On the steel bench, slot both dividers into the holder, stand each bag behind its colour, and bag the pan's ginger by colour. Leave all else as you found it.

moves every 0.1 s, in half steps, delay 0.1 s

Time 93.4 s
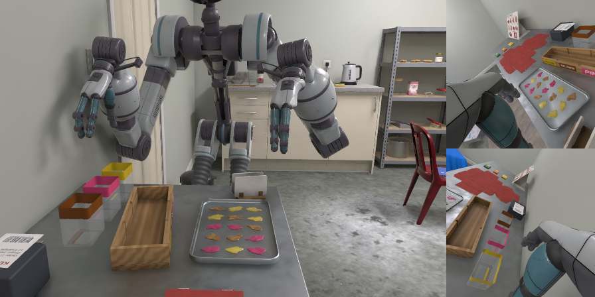C514 R408552509500600501476501403119t521486652i530630654m506630655e409588600 L538553485500600500524500597119t521514652i530370654m506370654e599576575

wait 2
B500502499
B500503497
B499505496
B499507495
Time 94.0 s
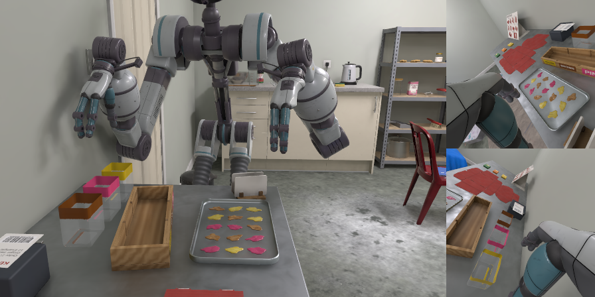C514 R409552510500600501475501403119t521486652i530630654m506630655e409588600 L538553484500600500525500597119t521514652i530370654m506370654e600576574

B499509493
B499510492
B499511491
B499513490
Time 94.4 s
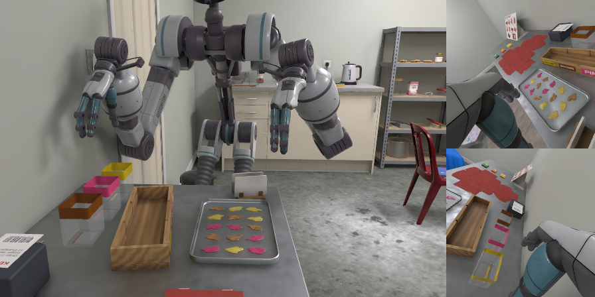C514 R409552511500600501473501404119t521486652i530630654m506630655e412588601 L538553483500600500527500596119t521514652i530370654m506370654e602576571

B498515488
B498516487
B498518486
B498519485
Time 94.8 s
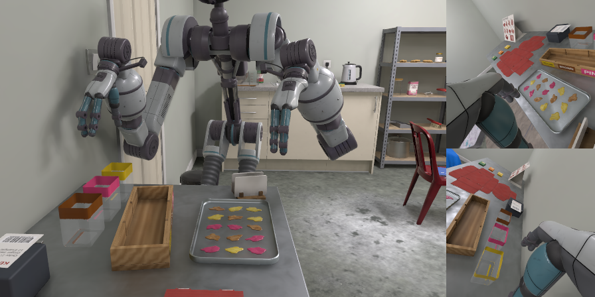C514 R411552513500600500469501405119t521486652i530630654m506630655e417588604 L539553481500600500530500595119t521514652i530370654m506370654e606576566

B498521484
B498522483
B497524482
B497525480
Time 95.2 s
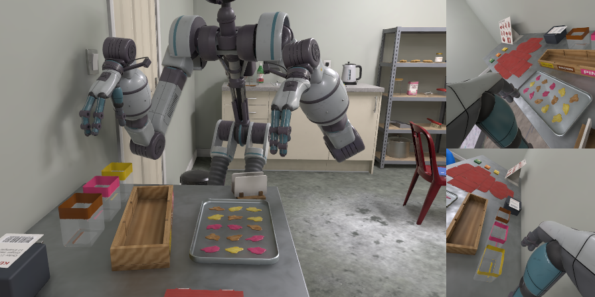C514 R413552517500600501464501407119t521486652i530630654m506630655e424588606 L539553477500600500536500593119t521514652i530370654m506370654e610576559

B497526479
B497527478
B497529478
B497530477
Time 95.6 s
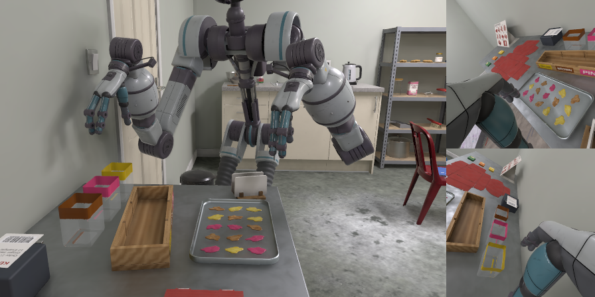C514 R415552520501600500459501409119t521486652i530630654m506630655e432588609 L538553473500600500541500591119t521514652i530370654m506370654e615576550

B497531476
B497532474
B497534473
B497535473
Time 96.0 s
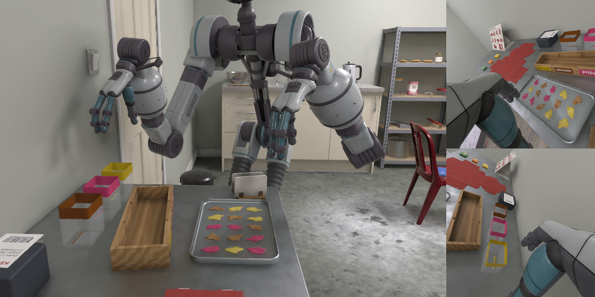C514 R418552525501600500452501412119t521486652i530630654m506630655e442588612 L538553468500600500548500588119t521514652i530370654m506370654e620576539

B497535473
B497536472
B496537471
B496537470
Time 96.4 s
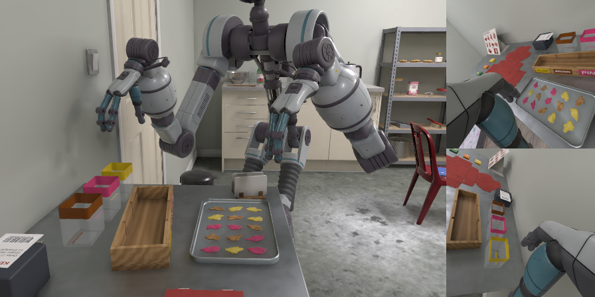C514 R423552529501600500444501417119t521486652i530630654m506630655e454588614 L537553461500600500556500583119t521514652i530370654m506370654e625576526

B496538470
B497539470
B497540469
B496540468
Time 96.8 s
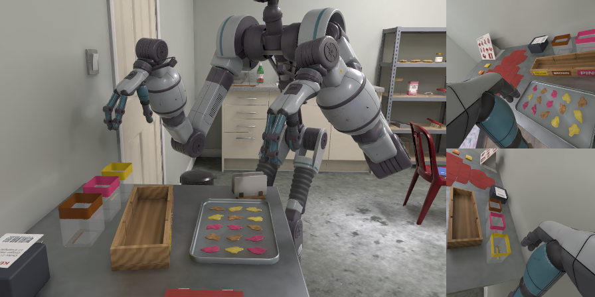C514 R428552533501600500437501422119t521486652i530630654m506630655e466588615 L535553456500600500563500578119t521514652i530370654m506370654e629576512

B496540468
B496541468
B496541468
B496541468
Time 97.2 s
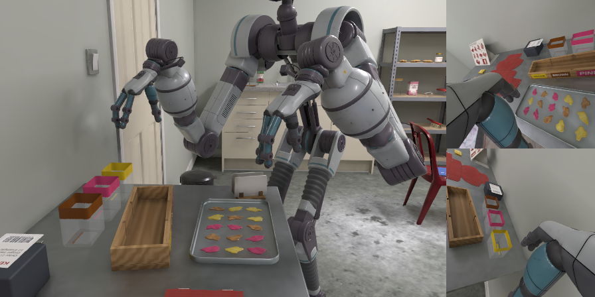C514 R433552537501600500430501429119t521486652i530630654m506630655e480588615 L533553450500600500570500571119t521514652i530370654m506370654e631576497

B497542468
B497542467
B496542467
B496542467
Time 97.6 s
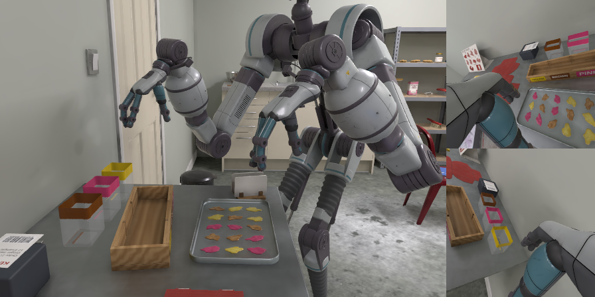C514 R440552541501600500422501437119t521486652i530630654m506630655e493588613 L529553443500600500577500563119t521514652i530370654m506370654e632576481

B496541467
B496541468
B496541468
B496541468
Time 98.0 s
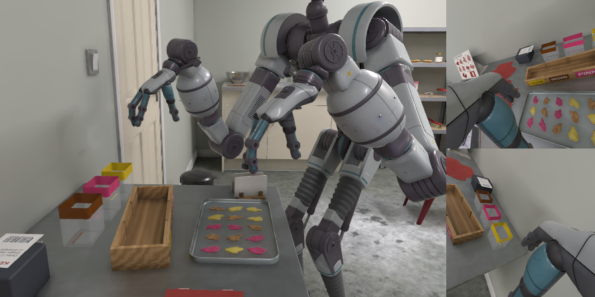C514 R446552543501600500417501444119t521486652i530630654m506630655e506588611 L526553439500600500583500556119t521514652i530370654m506370654e632576465

B496541468
B497540468
B497540469
B496539470
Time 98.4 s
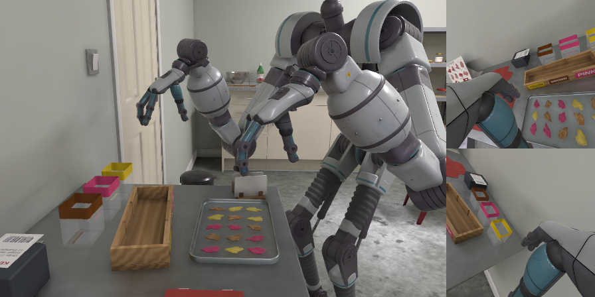C514 R452552546501600500412501452119t521486652i530630654m506630655e519588607 L522553434500600500588500548119t521514652i530370654m506370654e630576450

B496538470
B496538470
B497537471
B497536471
